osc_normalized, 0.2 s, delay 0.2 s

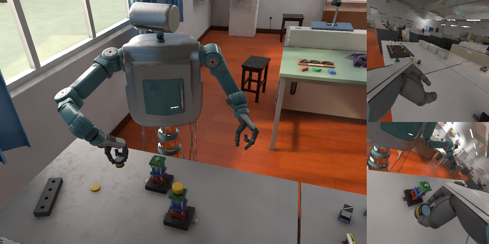R 504 -172 1008, 0 0 -100, -26 97 0, 17, tips 15 24 125, 15 68 126, 6 45 63. L 454 332 1019, 64 -45 -62, -58 -82 0, 11, tips 15 -28 124, 15 -66 125, 6 -44 74. Base. Camera 1403 99 1770, -84 -1 -55, 2 100 -4

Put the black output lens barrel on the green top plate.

[-0.045, 0.116, -0.001, 0.001, 0.000, 0.221, 0.96, 0.000, 0.000, 0.000, 0.000, 0.000, 0.000, 0.000, 0.000, 0.000, 0.000, 0.000, 0.000, 0.000, 0.000, 0.000, 0.75, 0.000, 0.000, 0.000, 0.000, 0.000, 0.000, 0.000, 0.000, 0.000, 0.000, 0.000, 0.000]
